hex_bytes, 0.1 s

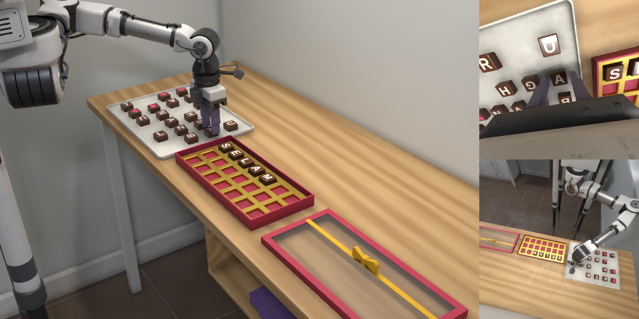R -104 673 1362, 1 100 0, 51 0 -86, 42. Base. Camera 706, -2 50 87, 100 4 0

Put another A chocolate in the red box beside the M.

7FD7FC8107FF7FF808C05800800800
